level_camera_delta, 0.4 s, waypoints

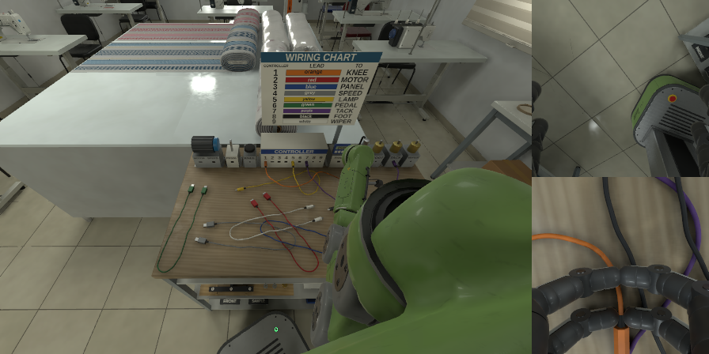R 355 708 463, 24 97 -5, -19 0 -98, 0, tips 18 -5 132, 18 6 133, -18 10 130, -18 -9 131. L -566 686 -95, 0 100 0, 61 0 79, 126, tips 18 74 147, 18 -74 147, -18 -74 147, -18 74 147. Base. Head -30 50. Camera 712, 0 76 65, 100 0 0

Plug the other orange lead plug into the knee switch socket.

R500500500500500501501t501518484i500472476m500475482r500525481 L500500500 B500500500
